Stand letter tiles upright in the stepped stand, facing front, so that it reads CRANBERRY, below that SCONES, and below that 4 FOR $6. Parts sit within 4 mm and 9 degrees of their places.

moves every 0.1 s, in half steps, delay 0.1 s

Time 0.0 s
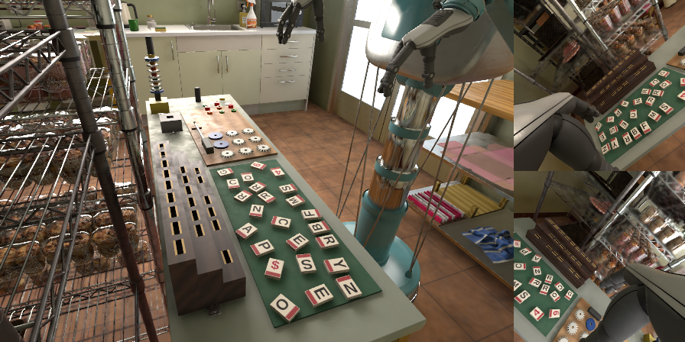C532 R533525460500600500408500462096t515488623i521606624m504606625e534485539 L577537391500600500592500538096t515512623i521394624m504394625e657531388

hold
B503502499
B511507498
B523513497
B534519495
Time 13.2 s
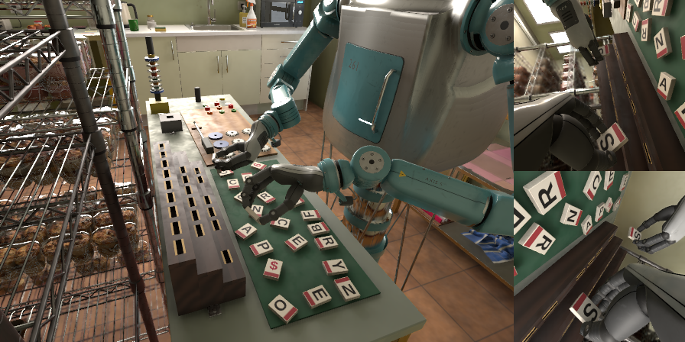C532 R475589406403524494508506401028t516523625i521567625m504566625e526566504 L500587355427546449566527430028t514476625i521433626m504433625e616570331

R451486504495484536500 L462492500476518521500
R457490505494482533500 L462494499474516520500
R464492504494482529500 L461496498474516520500
R471496503493482521500e502496510 L462500496475516523500
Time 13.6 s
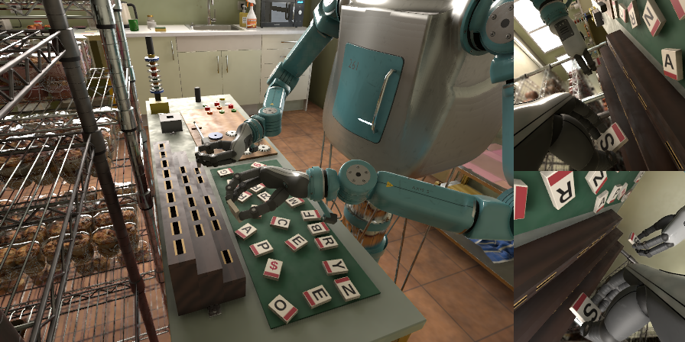C532 R466586407402501481519505402028t516523625i521567625m504566625e527565507 L491585354415524452552521417028t514476625i521433626m504433625e612572333

R476500503494484517500e497496505 L463502494475514523500
R480502503494488515500 L465506493476514521500
R483504502495488513500 L465510493474514520500
R485506499494486512500 L468514492473514522500
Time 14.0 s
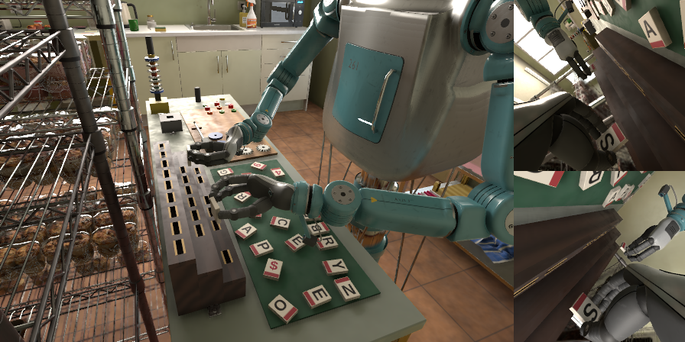C532 R463586407404491472527504404028t516523625i521567625m504566625e526564508 L484585353409504458542513410028t514476625i521433626m504433625e608577345

R483508498492486512500 L471516492474512520500
R485508499493488510500 L477514493479510519500
R488508498494490508500t499505499m500498499 L483510494484508514500
L492506498
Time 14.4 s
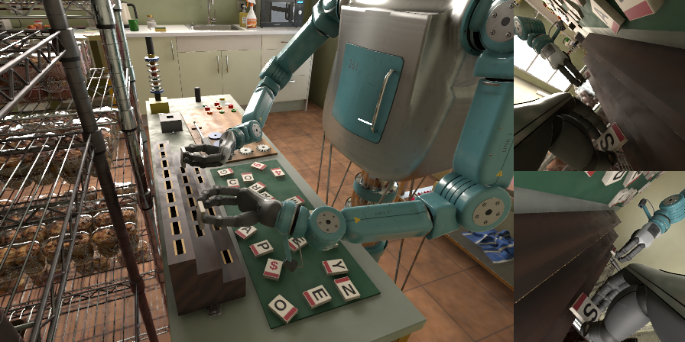C532 R459588406408482464536501407028t516523625i521567625m504566625e519560506 L478588352407484467533503406028t514476625i521433626m504433625e601579354

hold
L500500500500500500500
hold
hold
R501508498500502504500 L500510500500502504500
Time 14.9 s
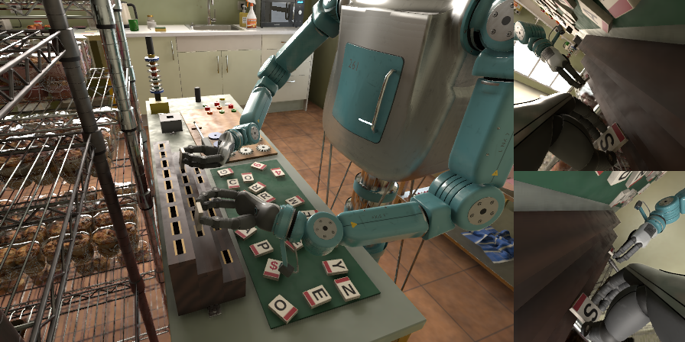C532 R459588406408482464536501407028t515523625i521567625m504566625e518560506 L478588352407484467533503406028t514476625i521433626m504433625e600579354

R501516498498504508500 L502518501502504510500
R503518499 L502518501
R502512501 L500512500500500504500
R503506504 L504506497
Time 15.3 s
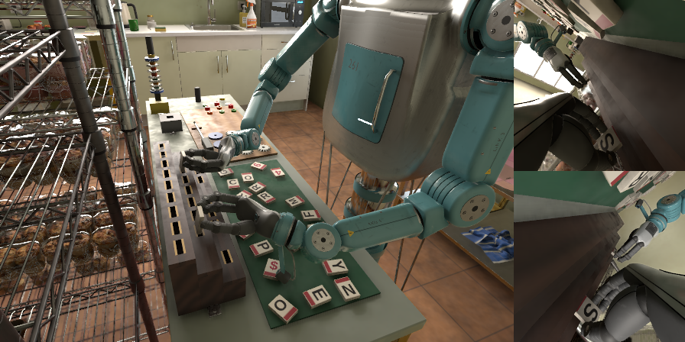C532 R460591406408478466534502406028t515523625i521567625m504566625e519562503 L478591352407479468531505405028t514476625i521433626m504433625e598580357

R503504506503500499500 L506502497501500498500e509500487
R499504502508500493500 L503504499499500488500e513496471
R496504495512502486500 L496504500498498481500
L496502500498498486500
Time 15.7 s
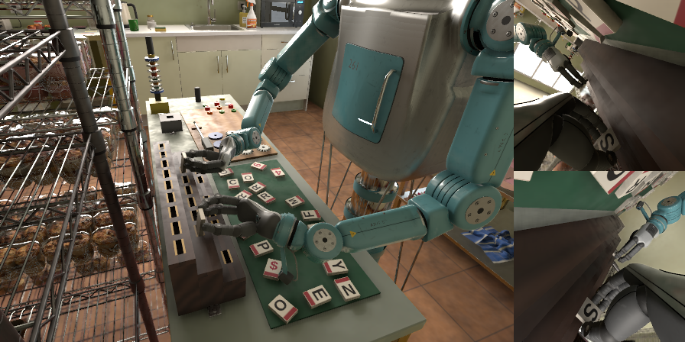C532 R459592406407485466534505406028t515523625i521567625m504566625e520561505 L479592352406486468532502405028t514476625i521433626m504433625e600579353

R500502500505500496500
hold
hold
R499500497502500496500 L497502501500500496500
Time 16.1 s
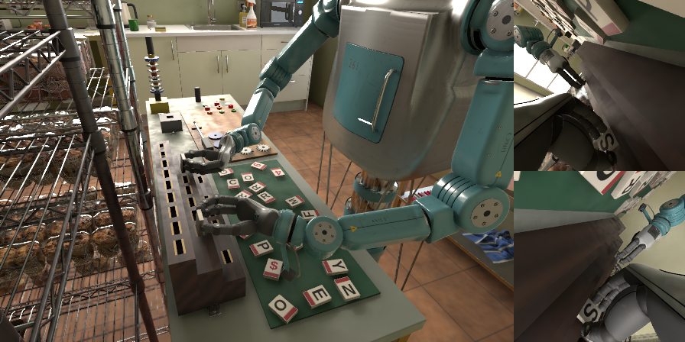C532 R459592406407487465534506406028t515523625i521567625m504566625e520561505 L478592352406488468532501405028t514476625i521433626m504433626e600579352

R497502496505500496500t500503499m500498499 L496502500499500493500t501497499i500502499
R497502496505500496500t500501500i500499500m500499500 L496502500501500494500t500499500i500501500m500501500
R498504499502500496500t500499500i500501500m500501500 L498504499500500496500t500501500i500499500m500499500
Rt500499500i500502500m500502500 Lt500501500i500498500m500498500
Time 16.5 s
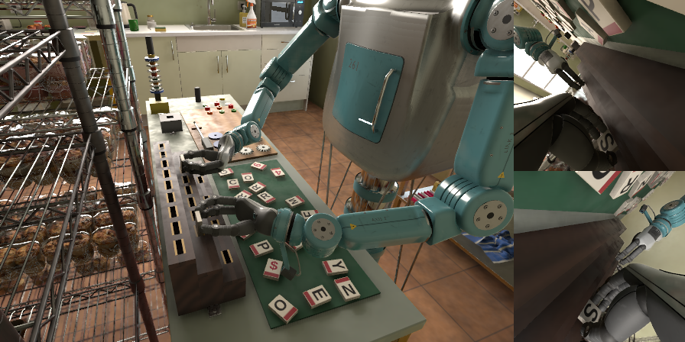C532 R459593406407491465534507406030t515522625i521567625m504567625e520561505 L478593352406492468533499405030t514478625i521432626m504432626e600578349

R502500501t500498500i500503500m500502500 L502500501t500502500i500498500m500497500
R507494504t500498500i500503500m500503500 L507494504t500502500i500497500m500497500
R515488506t500499500i500503500m500504500 L515490506i500496500m500497500
R525478508t500501500 L525480508t501500500i500497500
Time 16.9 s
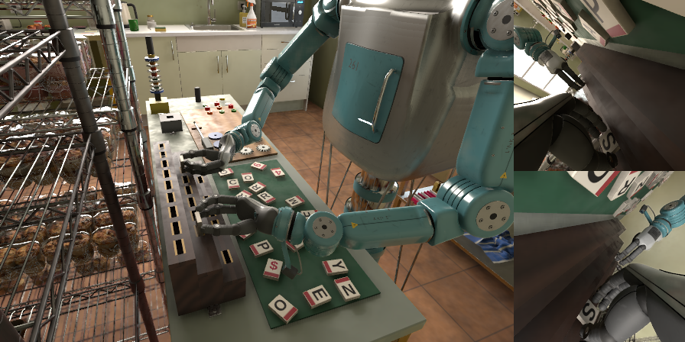C532 R461591407407491465534507406035t515520625i521571625m504570625e521562507 L480592352406492468532499405036t514479625i521428626m504429626e602578348

R531472509t501500500i500503500m500503500e529508526 L533472510500502500500t501501500i500498500m500498500
R525478508495500493500t500499500m500503500 L528476507495512497500t501501500i500498500m500498500
R518488505488502485500t500499500m500502500 L519486503488522494500i500499500
R512492502484502478500 L513492497482526491500
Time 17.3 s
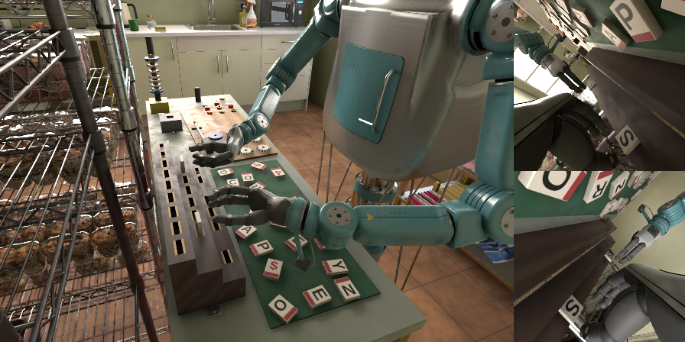C532 R466587408406495466534501406038t515520625i521573625m504573625e526563511 L485588354403493476525494403038t515480625i521427626m504427626e607575338

R512494502482502477500 L514496498480530490500
R514494503482502477500 L518496500480530492500
R517496502483500476500 L519496498480530492500
R517496502484500474500 L517496498478530491500
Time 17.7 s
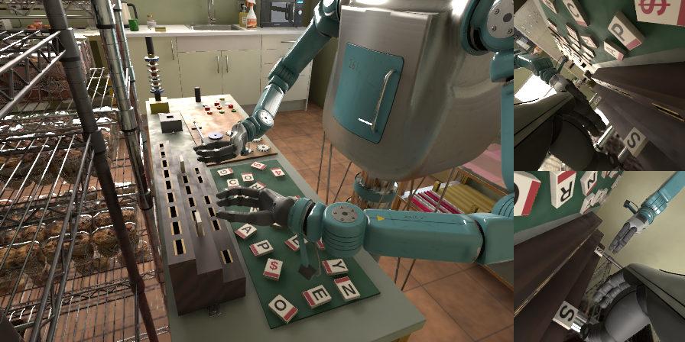C532 R469587409406509467531482407038t515520625i521573625m504573625e528563513 L489587355400499500500477403039t515480625i521427626m504426626e605565321

R517498502486500475500 L515498497478530491500
R518500500486500475500 L517500498478530491500
R520500501486500475500 L517502498478530491500
R520500501488502476500 L514502498476528490500
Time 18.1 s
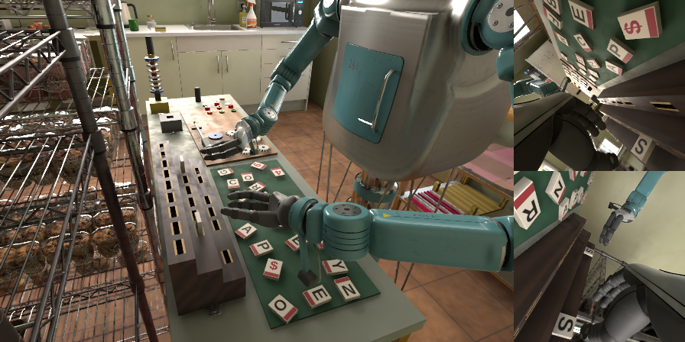C532 R473587409409523465526467409038t515520625i521573625m504573625e530563515 L492587355403507522477462410039t515480625i521427626m504426626e601556310

R521502499488502476500 L514502498476528490500
R521502499489500474500 L513502500475528492500
R521504499490500472500 L513504500477528493500
R522506500491500473500 L512504502475526492500
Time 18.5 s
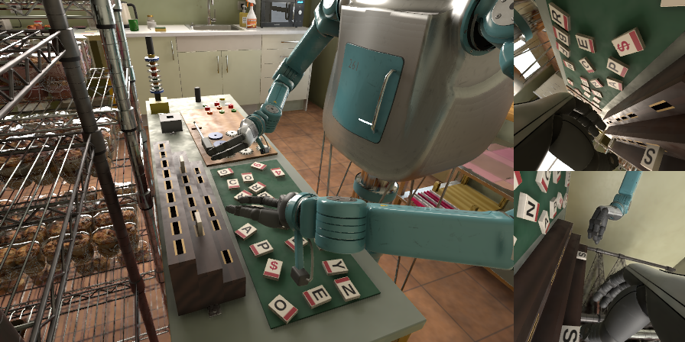C532 R477588409414536464519456412038t515520625i521573625m504573625e532563516 L495588356409517537460450423039t515480625i521427626m504426626e596550305

R525506499491500473500 L513504505475526492500
R525506499492502471500 L511506506475526492500
R523508499494502472500 L510508507473526491500
R526508498496502473500 L507508508473526491500
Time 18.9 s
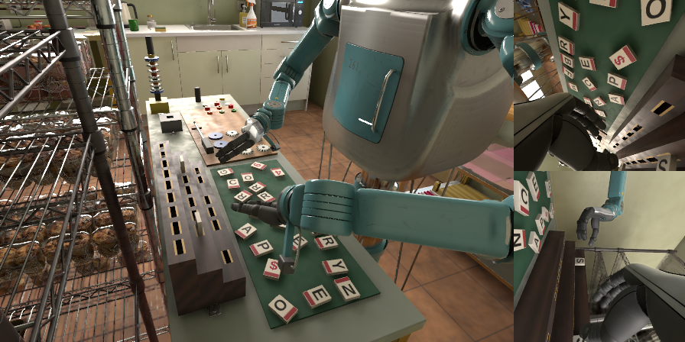C532 R484591408424553462507448415038t515520625i521573625m504573625e532563517 L498590357420533550442439446039t515480625i521427626m504426626e590546303

R526510498497504471500 L506508510473524491500
R526510498497504471500 L504508513472524490500
R528512499499504472500 L503508515472524490500
R528512499500506473500 L503510515472524488500
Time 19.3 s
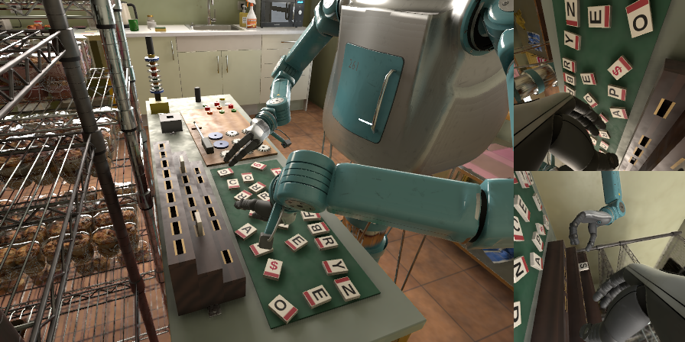C532 R489593408434565463495447416038t515520625i521573625m504573625e531561518 L500592360431547555431435468039t515480625i521427626m504426626e582543304

R528512499501506471500 L502510517472522488500
R526512498501508471500 L500510518472522490500
R526512498503508472500e486496493 L497512519472522490500
R526512498505510473500 L497512519472522488500
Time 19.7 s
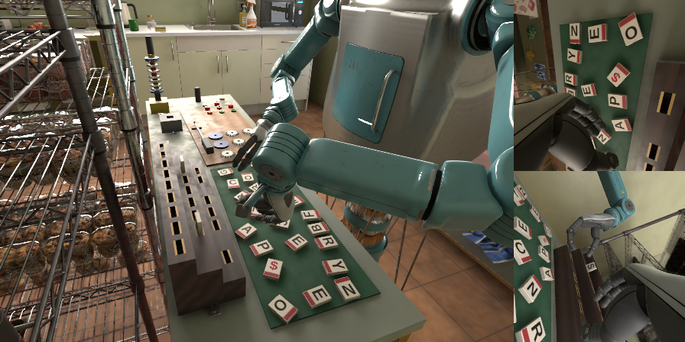C532 R496597408448579468477451416038t515520625i521573625m504573625e529561517 L500596364446565553422438496039t515480625i521427626m504426626e571542308

R526514498507510474500 L497514519471520487500
R526514498507512474500 L496514521471520487500
R523514499507512474500 L496514521471520487500
R521514498508514475500 L496514521471520487500
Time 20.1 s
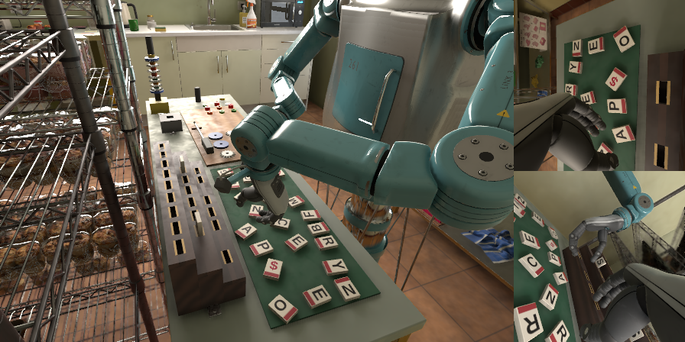C532 R502600408462589476461461416038t515520625i521573625m504573625e528562513 L500600368460580544417448521039t515480625i521427626m504426626e559541315

R519516498507516477500 L496516521472520485500
R517516498507516477500 L494516520472520485500
R514516498509516478500 L494516520472520485500
R513516497508516480500 L493516519472520485500
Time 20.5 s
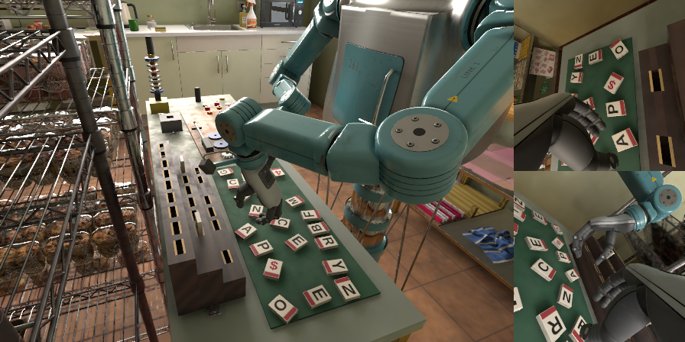C532 R506603408474595485448473419038t515520625i521573625m504573625e528566508 L500603371474591533417461541039t515480625i521427626m504426626e547539326

R513518497508518480500 L494518517472518484500
R510518498508520480500e501512471 L494518515472518484500e456486567
R507518499508520480500 L497520514472518484500e460484569
R505518498507520481500 L495520511472520484500
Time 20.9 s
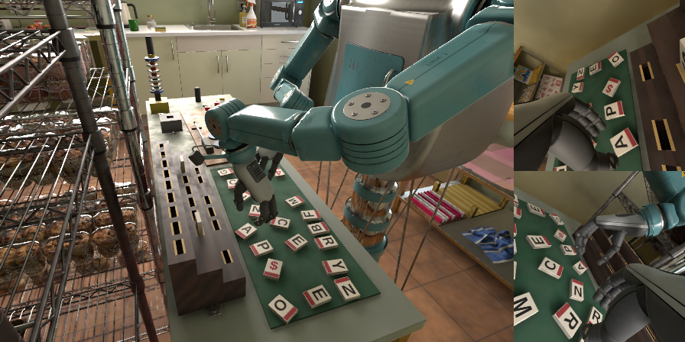C532 R508607408487599493434486427038t515520625i521573625m504573625e529568502 L499607374489598516421482558039t515480625i521427626m504426626e538537341

R503520499507520481500 L495520509472520484500
R501516498506516485500 L496516507478516486500
R501512498505512489500 L499512506485510490500
R500506500503508495500 L499506502491506495500
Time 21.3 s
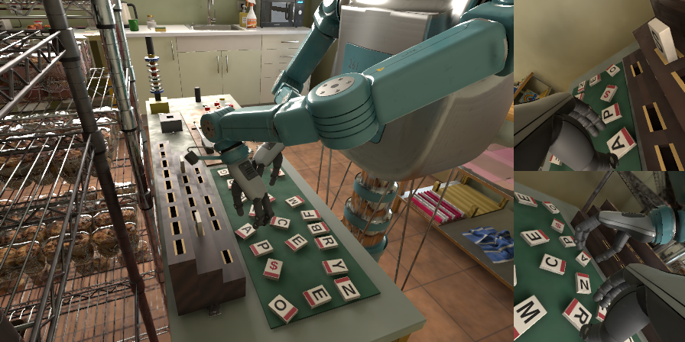C532 R509611408498600499424498435038t515520625i521573625m504573625e530571498 L499611375500600501427500568039t515480625i521427626m504426626e534537355

hold
hold
hold
R498514499 L500516500
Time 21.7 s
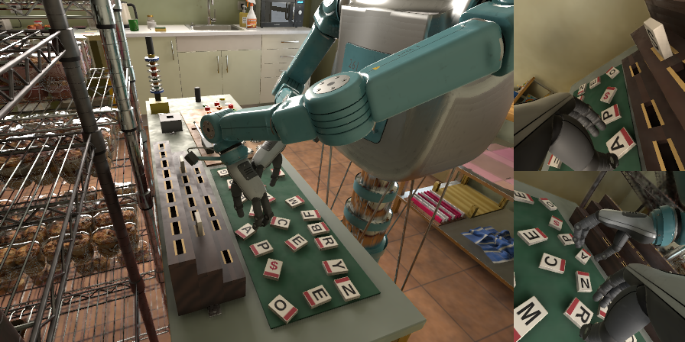C532 R509611408499600499423498436038t515520625i521573625m504573625e531571497 L499611374501600499428502569039t515480625i521427626m504426626e534537356

R499528497 L498530499
R501530498 L500532500
R500526500500502500500 L500524500
R500518500 L500516500
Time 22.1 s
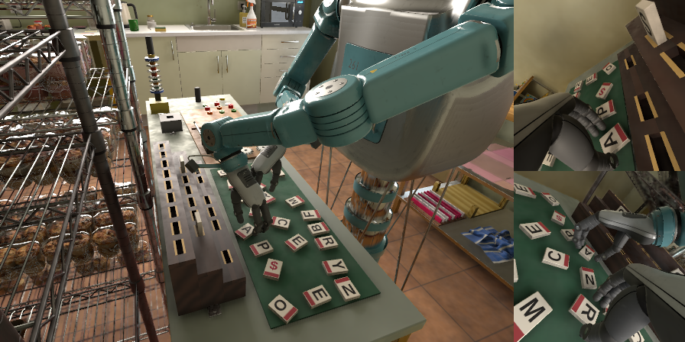C532 R509617407499600499423499437038t515520625i521573625m504573625e532572497 L499617374501600499428502569039t515480625i521427626m504426626e535540360

R500512500 L500512500
hold
Rt500501500
Rt500506500i500495500m500495500 Lt500495500i500506500m500506500
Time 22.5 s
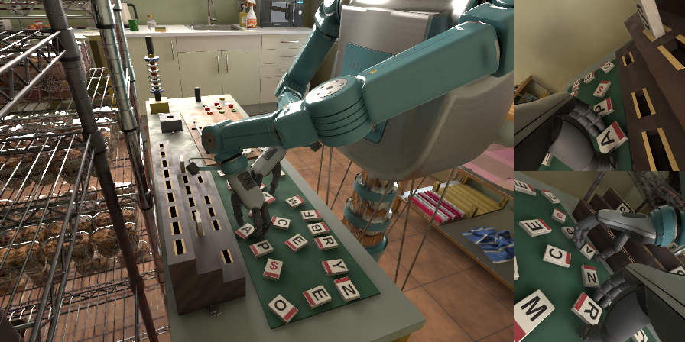C532 R509617407499600499423499437038t515520624i521573625m504573625e533572497 L499618374500600499428501569038t515479624i521427626m504426626e535540360

hold
Ri500495500m500495500 Li500506500m500506500
Rt501506500i500495500m500495500 L501506498499500497500t500494500i500506500m500506500
Rt501506500i500495500m500495500 Li500506500m500506500
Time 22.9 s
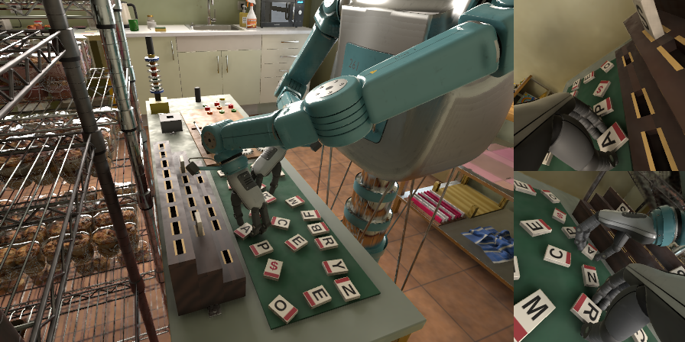C532 R509617407499600499423499437031t515522625i521568626m504568625e532572497 L499618374500600499428501569030t515478625i521433626m504433626e535540361

Rt500507500i500494500m500495500 Lt500498499i500502499m500501499
Rt501505499i500498499m500499499 Lt500495499i500503499m500501499
Rt501507498i500497499
Ri500498499 Lt500494499
R500504500 L503504499i499504499
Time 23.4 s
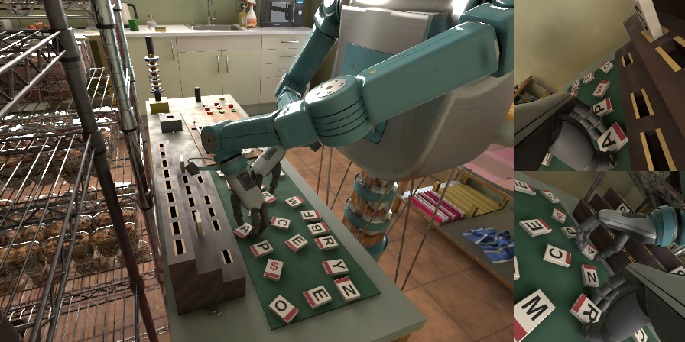C532 R509617407499600499423499437028t515522625i521566626m504566625e532572497 L498618374500600499428501569029t515477624i522434626m504434626e535540361

R498492499 L503492499
R498476499 L502474501
R500470500 L500468500
R502482501
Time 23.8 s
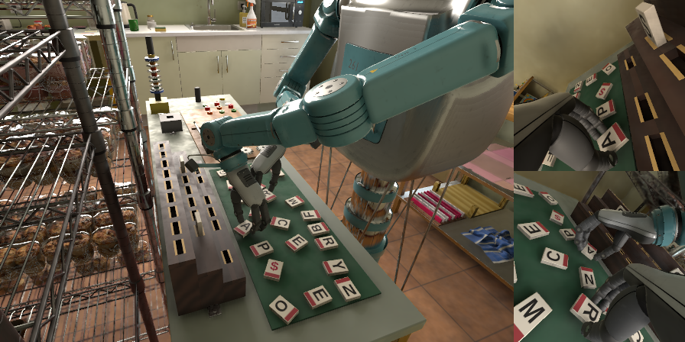C532 R509614407499600499423499437028t515523624i521566626m504567625e532572497 L499614374501600499428501569028t515477624i521434626m504434626e534538358

hold
hold
hold
R498492499502492501500 L503492499506496505500
R498482499504484505500 L501486498511490513500
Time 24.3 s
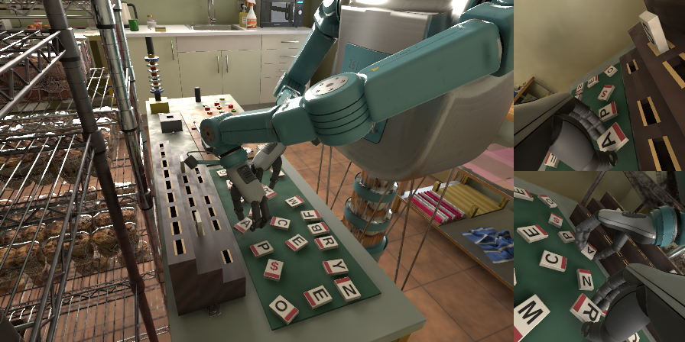C532 R509613407499600499423499436028t515523624i521566626m504567625e531571497 L499613374501600499428501569028t515477624i521434626m504434626e535538356

R496474498504476505500e467482508 L501478494518484518500
R494468499506472505500e460476508 L502474492523482521500e515486418
R489464499505470507500 L500470491525480522500
R488462498503468508500 L498470490527480521500
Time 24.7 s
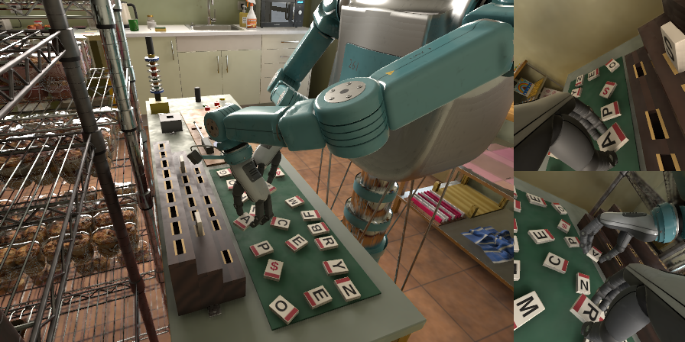C532 R508607407494600502436498423028t515523624i521566626m504567625e524567498 L499608374486598512422482559028t515477624i521434626m504434626e538535339

R483462498501468507500 L497472487527480521500
R479460498501470507500 L497472487525482522500
R476458499500470509500 L496472487525482522500
R473458500499470511500 L494472486527482521500
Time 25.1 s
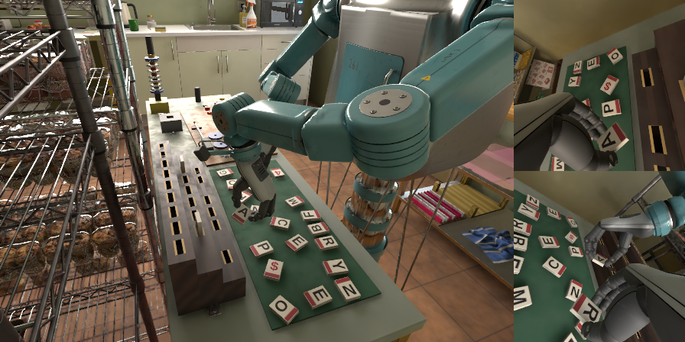C532 R504599407488599501456496411028t515523624i521566626m504567625e516560501 L497601372468591527419459542028t515477624i521434626m504434626e546534325

R470456498496470512500 L495472484528482519500
R468456497496470512500 L493472483527482521500
R463458497495472513500 L491472482527482521500
R461460498493474514500 L491472482528482519500
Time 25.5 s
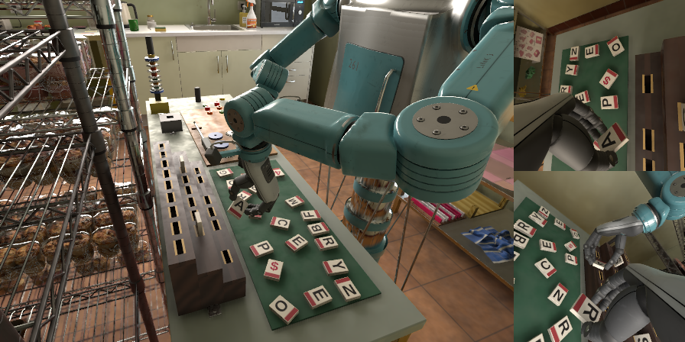C532 R497589406479598496477491403028t515523624i521566626m504567625e509552504 L495595369450577539423440521028t515477624i521434626m504434626e556535313

R460460499492474516500 L490472481528482519500
R458460499491476518500 L489474483530484520500
R457464496490478520500 L487474482530484520500
R457468496489480521500 L487474482528482519500
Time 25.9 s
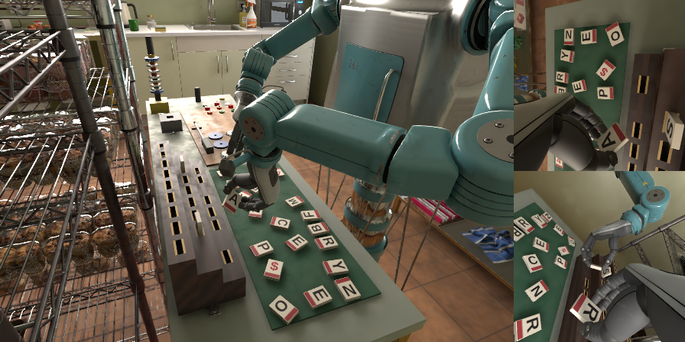C532 R487579405467593483500482402028t515523624i521566626m504567625e506545508 L492587365433557547433426494028t515477624i521434626m504434626e567536306

R457472496490482524500 L487476482529482517500
R459476497489484526500t500505500i499496499m500498500 L488478485531482518500
R462482496488486528500 L485480485531482518500
R463486494488488528500 L485482486530482516500
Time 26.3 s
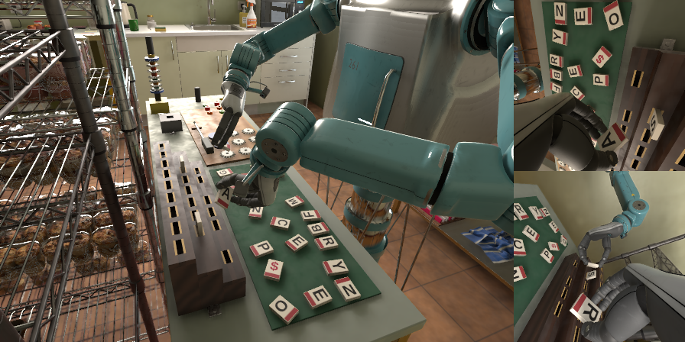C532 R478574404455585473514476404028t515523625i521566626m504566625e505541511 L489582362421540547444422471028t515477624i521434626m504434626e576537302

R464490495488492528500 L483484485530482516500
R466494496490494528500 L482484486530482516500
R471500496491496531500 L483486489531482514500
R473502495491496531500 L484488492531482514500
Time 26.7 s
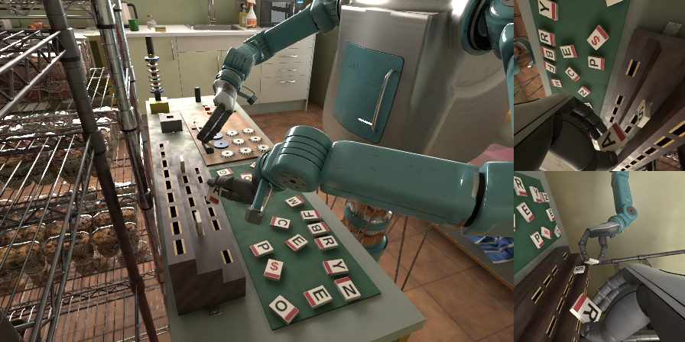C532 R469572402439569462526473407028t515523625i521566625m504566625e506542513 L484577358411518542460427445028t515477624i521434626m504434626e583541302

R474502493491498531500 L483490494531482514500
R474504493491500531500 L482492495532480512500
R477508493492500532500 L481494497532480512500
R479508493494502533500 L481496497530480511500
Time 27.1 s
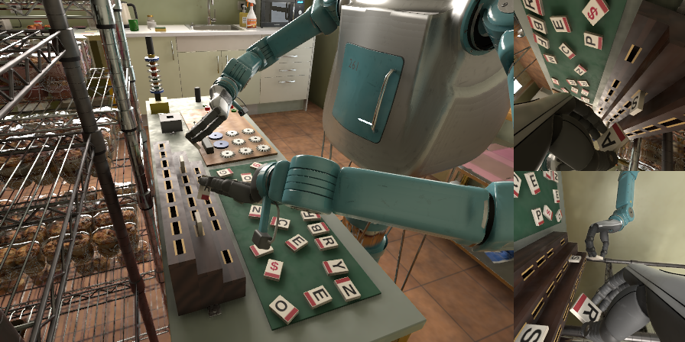C532 R463572401425551458534474409028t515523625i521566625m504566625e510549512 L480575357405501531475440424028t515477624i521434626m504434626e587547305

R479510493495502531500 L480498499531480509500
R480512494495502531500 L480500499531478509500
R480512494495504531500t499506498 L479502501531476509500
R482512495497506532500 L481504502529476508500
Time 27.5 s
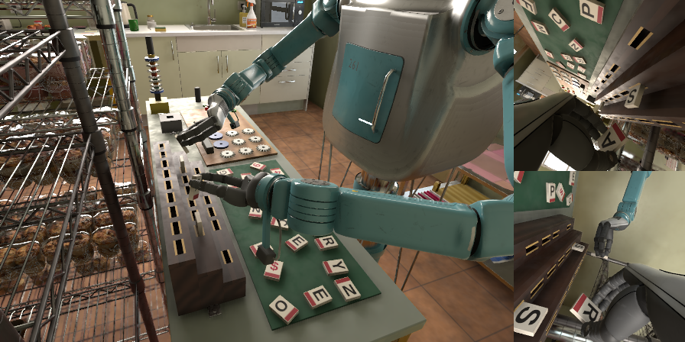C532 R459573399416533457537478410028t515523625i521566625m504566625e517558508 L476574356402490516490455411028t515477624i521434626m504434626e590557313

R483512494497506532500 L481506502529476508500
R483514494497504532500 L481506502530476507500
R485514494500506531500 L479508502529476506500
R485514494500506531500 L479508502529474506500
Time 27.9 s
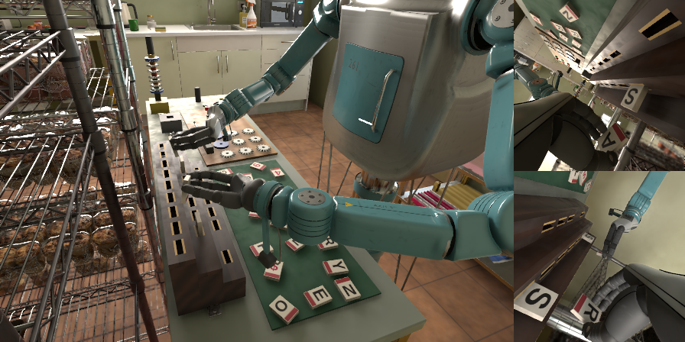C532 R455575398409509461538487409028t514523624i521566625m504566626e526567501 L471575355402483493510479403028t515477624i521434626m504434626e591567325

R485514494501506532500 L479510501529472506500
R487514495502506530500 L480510499526474507500
R489510494501506525500t501505500 L484510501522478505500
R493508496502504519500 L488508501516482504500
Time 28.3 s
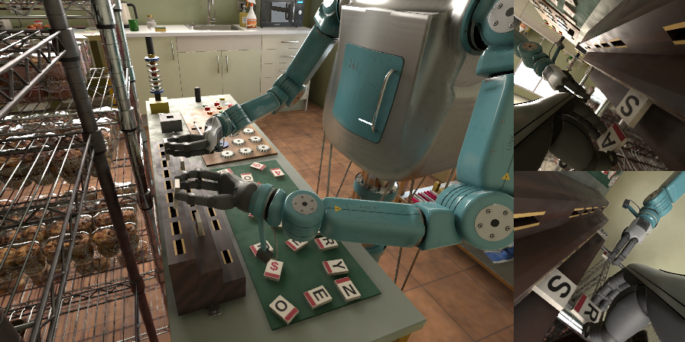C532 R452577397407489464536496407028t514523624i521566625m504566626e533573492 L467577354406483472529498404028t515477624i521434626m504434626e591576342

R496506498501502512500 L494506499508490502500
hold
L500500500
hold
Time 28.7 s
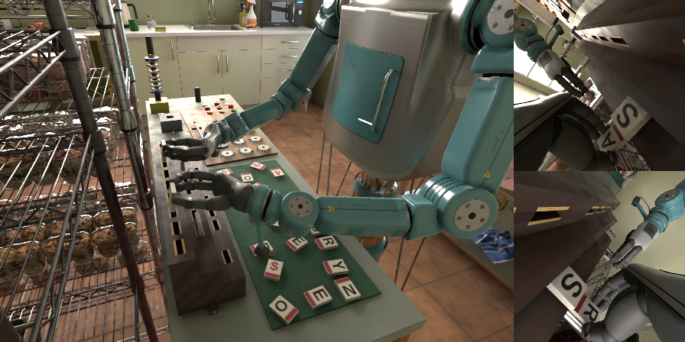C532 R451578397408484465536498407028t514523625i521566625m504566626e535574490 L466578354407483467533502406028t515477624i521434626m504434626e591577346

hold
hold
R500508500497500505500 L500508500500500504500
R501518498496500512500 L500516500500502509500
R503520499 L501518503
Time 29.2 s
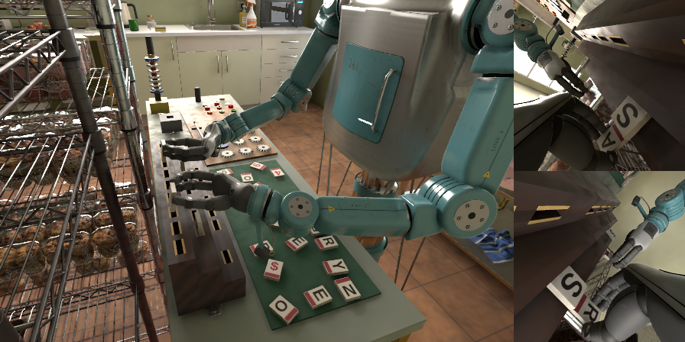C532 R451579397408482465536498407028t514523625i521566625m504566626e537575487 L466579354407481467533502406028t515477624i521434626m504434626e590578350

R502514501 L502512501
R503508504 L505506498499500502500
R503504506 L506502497500500500500
R501502503506502492500 L501502498499498488500
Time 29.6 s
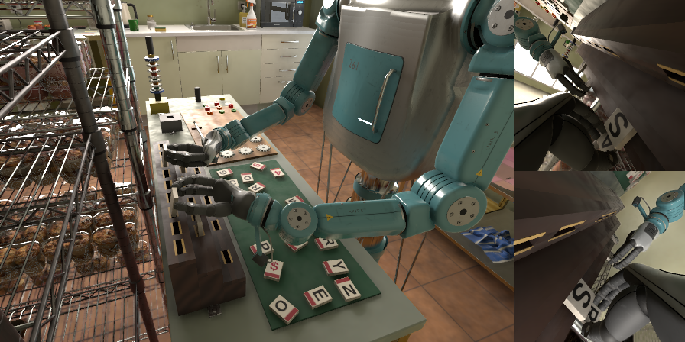C532 R452581397409479465536498407028t514523625i521566625m504566626e538576486 L467581354408479468532503405028t515477624i521434626m504434626e590578351

R496504498512502486500 L495504502498498481500
R496502495510500489500 L496504500500498487500
L498502499
Lt499495499i501504499m500502499
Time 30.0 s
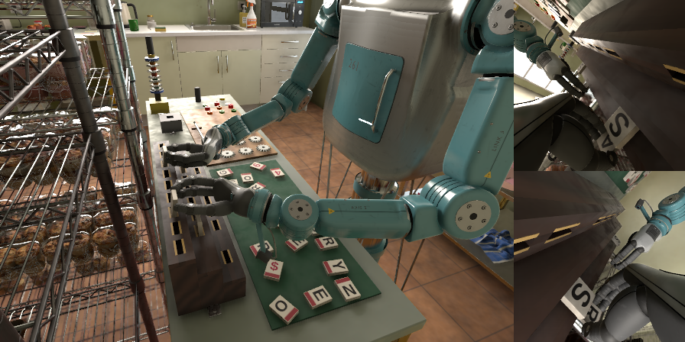C532 R451582397407488465535501406028t514523625i521566625m504566626e535574490 L467582354406488467533500406028t515477624i521434626m504434626e591577345

hold
L500500500498502499500
R498500499504500497500 L497500501498500495500
R497502496505500494500t501504499i500497499 L496502500499500493500t500496500i500502500
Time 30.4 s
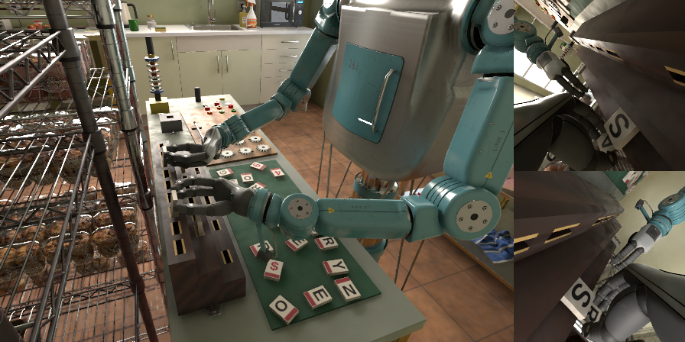C532 R451582397407489465535502406028t514523625i521566625m504566626e534574490 L466582354406489467533499406028t514477624i522434626m504434625e590576343

R497504496t500501500i500499500m500499500 L496504498501500494500t500499500i500501500m500501500
R498506499502500496500t500499500i500501500m500501500 L498506499500500496500t500501500i500499500m500499500
Rt500499500i500502500m500502500 L500502500t500501500i500499500
R504500502t500498500i500503500m500503500 L504500502t500502500i500498500m500498500
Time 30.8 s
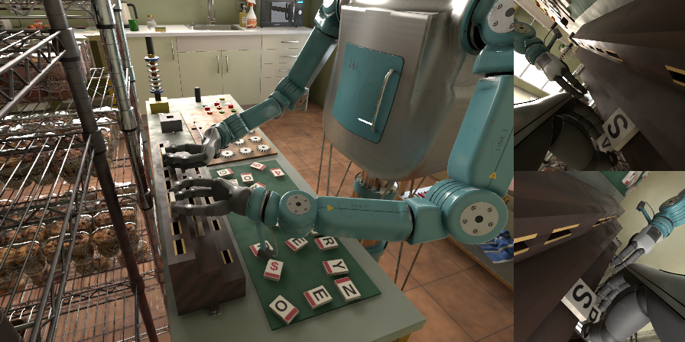C532 R451583397407492465535503407031t514521625i521567625m504567626e532573491 L466583354406492467533498406031t514479625i522433626m504433625e590575341

R507496504t500498500i500503500m500503500 L508494502t500502500i500498500m500497500
R515490506t500497500i500503500m500503500 L515490506t500502500i500498500
R525478508t501500500i500503500m500503500 L525478508t501500500i500496500m500497500
R533470510501500498500i500503500m500503500 L533472510498502499500t501498500i499497500
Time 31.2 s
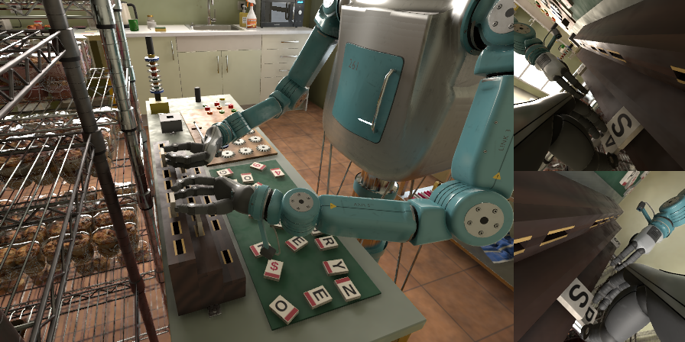C532 R453582397407492465535503407036t514519625i521570625m504570626e534573494 L468582355406492467533498406035t514480625i522431626m504430625e593574338

R530472511507500490500i500503500m500503500 L533474510492510498500
R525482508514498482500 L529484506485518494500
R524488510516496477500 L530492502480524492500
R530492511518496473500 L538496501478526491500
